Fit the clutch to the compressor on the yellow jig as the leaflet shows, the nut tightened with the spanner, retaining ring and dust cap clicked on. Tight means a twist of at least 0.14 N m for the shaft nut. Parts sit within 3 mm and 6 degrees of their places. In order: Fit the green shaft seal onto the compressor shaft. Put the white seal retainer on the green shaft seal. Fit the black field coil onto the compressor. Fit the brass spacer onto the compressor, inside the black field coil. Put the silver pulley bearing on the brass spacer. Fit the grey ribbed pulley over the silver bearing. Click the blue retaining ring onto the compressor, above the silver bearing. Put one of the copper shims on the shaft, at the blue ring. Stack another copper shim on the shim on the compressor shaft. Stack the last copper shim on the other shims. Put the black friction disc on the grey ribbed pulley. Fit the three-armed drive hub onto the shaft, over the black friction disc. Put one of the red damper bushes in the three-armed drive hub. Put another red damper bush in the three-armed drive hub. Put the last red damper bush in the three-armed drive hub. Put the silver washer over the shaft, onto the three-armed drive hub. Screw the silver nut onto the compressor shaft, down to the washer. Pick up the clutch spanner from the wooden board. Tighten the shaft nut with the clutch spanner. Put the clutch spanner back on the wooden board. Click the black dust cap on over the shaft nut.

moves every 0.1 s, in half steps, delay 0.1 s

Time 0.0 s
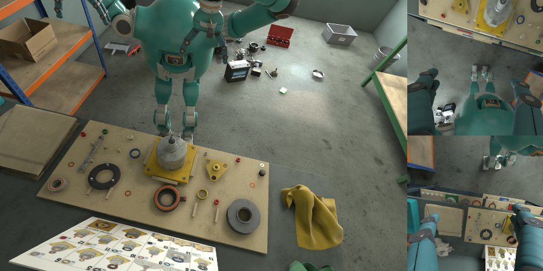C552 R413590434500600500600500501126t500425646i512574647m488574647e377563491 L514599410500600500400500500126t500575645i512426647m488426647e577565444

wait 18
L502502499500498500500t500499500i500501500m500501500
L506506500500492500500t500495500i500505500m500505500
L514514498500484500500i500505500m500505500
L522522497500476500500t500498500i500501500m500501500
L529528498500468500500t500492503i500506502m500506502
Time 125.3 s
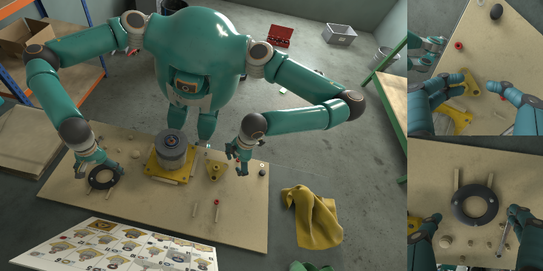C552 R434673334500600499400500505121t500431646i512569647m488569647e389609395 L551665345500600500532500405034t500526630i512475630m488475630e623599364

R501514502488514502500t500502500i500499500m500499500
R500516500488514502500t500504501i500497501m500497501
R501522502490510501500t500497499i500502499m500501499
R501526502492508500500t500497499m500501499
R500528500
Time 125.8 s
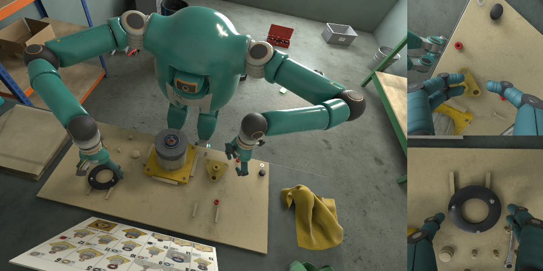C552 R434678334498599490401499515117t500433646i512567647m488566647e387612398 L551665345500600500532500405034t500526630i512475630m488475630e623599364

R499524498
R500514500
hold
R500500500
Rt500505500i500495500m500496500
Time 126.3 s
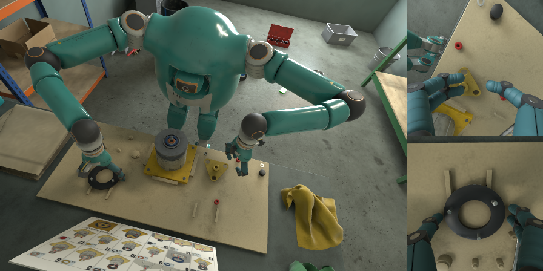C552 R434681334498599489401499516119t500432645i512568646m488567646e387613398 L551665345500600500532500405034t500526630i512475630m488475630e623599364

Rt500513500i500488500m500488500
Ri500488500m500487500
Rt500503500i500501500m500499500
Rt500507502i500494502m500494502
Rt500519503i500484503m500485503
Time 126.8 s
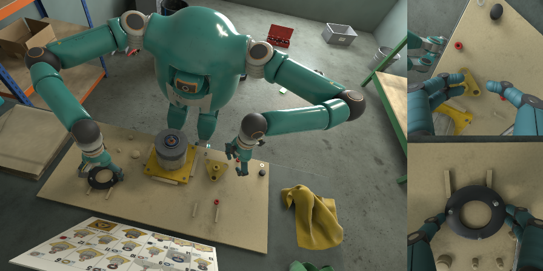C552 R434681334497599489401499516106t500439645i512562647m488562646e387613398 L551665345500600500532500405034t500526630i512475630m488475630e623599364

Rt500528502i500476502m500477503
hold
Rt500530499i500475500m500475501
hold
hold
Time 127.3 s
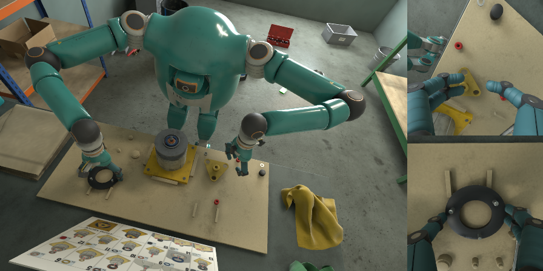C552 R434681334497599489401499516102t500440646i512560647m488560647e387613398 L551665345500600500532500405034t500526630i512475630m488475630e623599364

Rm500476501
hold
hold
R500494500
R500484500504500499500
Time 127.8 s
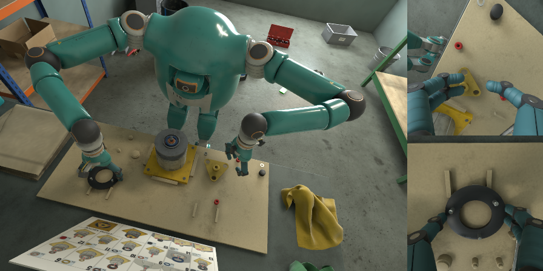C552 R434681334497599490401499516102t500440646i512559647m488560647e387613398 L551666345500600500532500405034t500526630i512475630m488475630e623599364

R501474498510500497500
R506464498513498496500
R523450506514490498500
R540438515510482499500
R558430520504476499500
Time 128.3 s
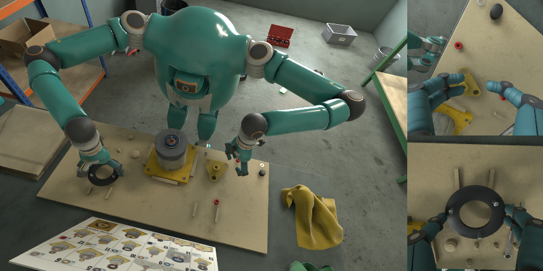C552 R438670336500600500400500509102t500440646i512559647m488560647e390609394 L551665345500600500532500405034t500526630i512475630m488475630e623599364

R568426523502472499500
R570424525500470500500
R568424523500470500500
R570424525500468500500
R573426526502468499500
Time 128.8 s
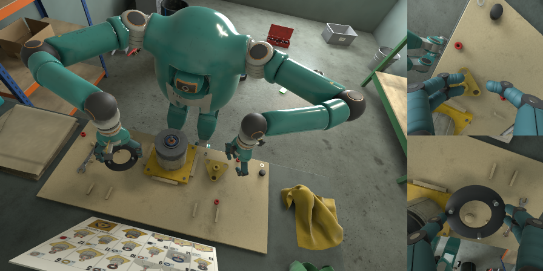C552 R457650342500600499402500481102t500440646i512559647m488560647e397600388 L551665345500600500532500405034t500526630i512475630m488475630e623599364

R575434527502468499500e543462468
R578444529500466500500
R582460529500464500500
R582476527500464500500
R580490528500466500500
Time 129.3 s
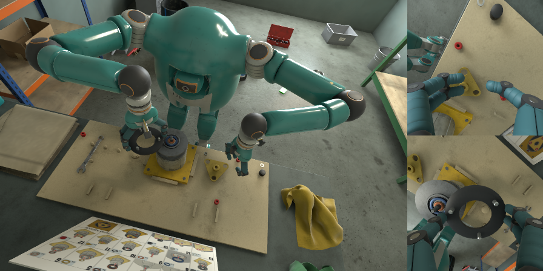C552 R478638350500600500413500451102t500440646i512559647m488560647e410593379 L551665345500600500532500405034t500526630i512475630m488475630e623599364

R575500527500468500500
R563508523502472499500
R549512516502478499500
R528520510500488500500
R512524505499494498500
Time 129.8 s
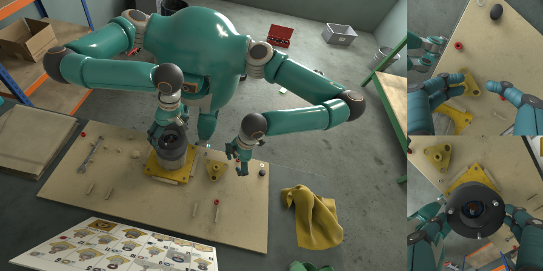C552 R493640355499600500426500433102t500440646i512559647m488559647e421595373 L551665345500600500532500405034t500526630i512475630m488475630e623599364

R503518503
hold
hold
hold
hold
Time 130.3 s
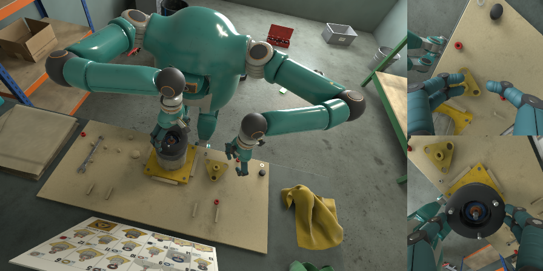C552 R494643355500600500427500432102t500440646i512559647m488559647e421596373 L551665345500600500532500405034t500526630i512475630m488475630e623599364

hold
R498502499
R498506501
R500508500
R500508500
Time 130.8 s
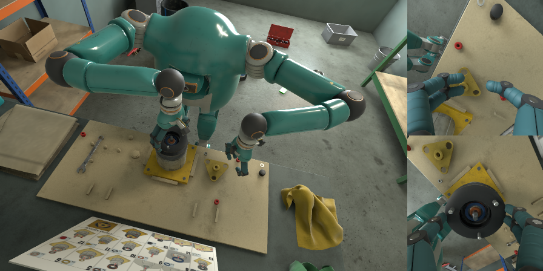C552 R493644355500600500427500432102t500440646i512559647m488559647e421597373 L551665345500600500532500405034t500526630i512475630m488475630e623599364

R500508500500498500500
R500510500
R500510500
R500510500
R500506500
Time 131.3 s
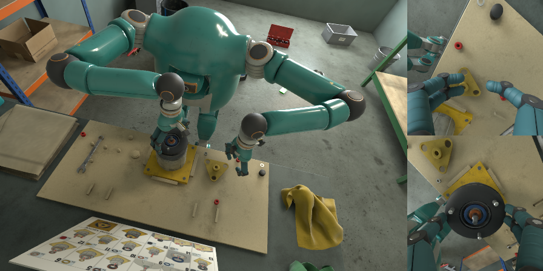C552 R493647355500600500427500431102t500440646i512559647m488559647e420599373 L551665345500600500532500405034t500526630i512475630m488475630e623599364

hold
hold
R501502502t500515501i500487501m500488501 L480508504e483502484
Rt500499500i500500501m500500501 L459518508
R500502500t500499500i500501500m500501500 L443528511
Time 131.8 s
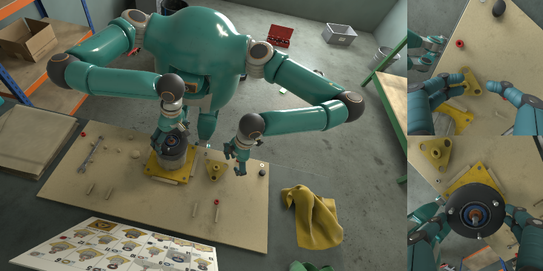C552 R493647355500600500427500431104t500439646i512560647m488560647e421598373 L547667346500600500532500405034t500526630i512475630m488475630e620600361

R500500500t500498500i500502500m500502500 L439534512
R500490500t500497500i500503500m500503500 L452530508
R496480501t500506500i500497500m500497500 L470522505
R490474501t500509501i500494501m500494501 L486512502
R482474503t500510501i500493501
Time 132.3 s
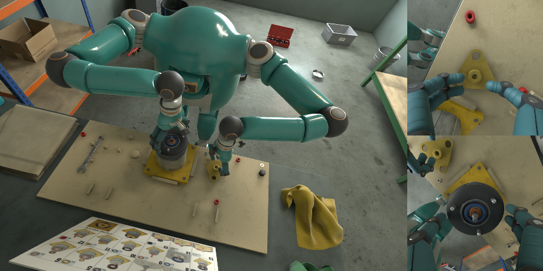C552 R492644355500600500427500431101t500442646i512560647m488560647e420597373 L536674348500600500532500405034t500526630i512475630m488475630e611607354

R471480507t500503500i500495500m500496500
R459488510t500505499i500490499m500491499
R446498514t500505499i500490499m500491499
R440504516t500506499i500489497m500490499
R438510517501502502500t500506499i500488491m500488493
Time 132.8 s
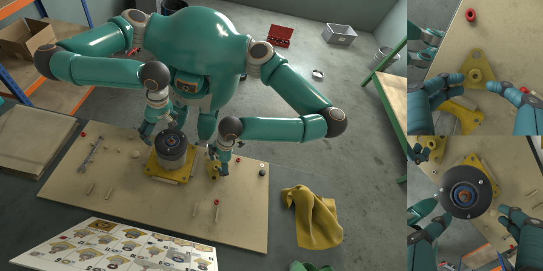C552 R481641358501600500427500431080t500451646i512546646m488548647e409596379 L536674348500600500532500405034t500526630i512475630m488475630e611607354

R438514517t500506498i500486486m500488490
R438518515t500507495i500488488m500487486
R438518515t500507492i500489493m500489490
R440518516t500509489i500490497m500490494
R440518516t500511489i500494499m500491498e450500549
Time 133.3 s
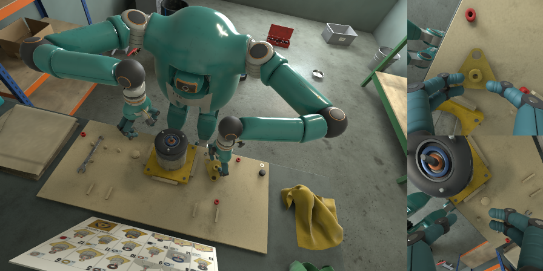C552 R464646363500600500427500432048t500463637i512526631m488528631e395599390 L536674348500600500532500405034t500526630i512475630m488475630e611607354

R440518516t500509492i500494499m500494499
R440518516t500506497i500495500m500495500
R440520514t500505499m500495500
R440522514t500505500
R440522514t500507500m500498500
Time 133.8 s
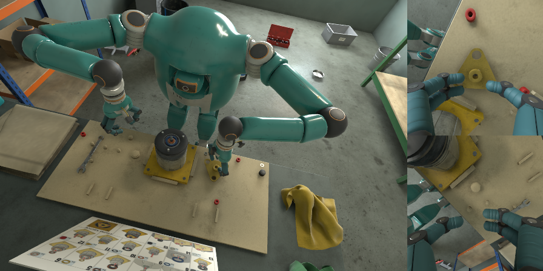C552 R447651367500600500427500432028t500474629i512520631m488520631e383599404 L536674348500600500532500405034t500526630i512475630m488475630e611607354

R440522516t500508498i500495498m500497498
R442524516t500502500i500499500m500499500
R444526515t500502499i500498499m500497499
R441526514500500500500t500500501i500502501m500501501
R441526514
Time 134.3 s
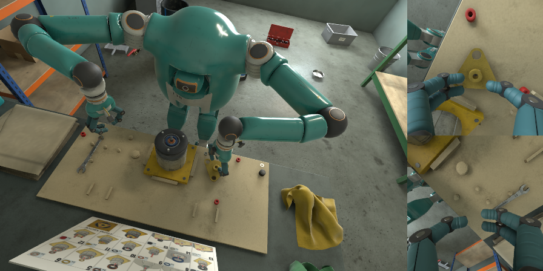C552 R431658371500600500427500432020t500480629i512517630m488517630e375599421 L536674348500600500532500405034t500526630i512475630m488475630e611607354

R444526515
R444528515i500501500
R443530513
R443530513
R443530513
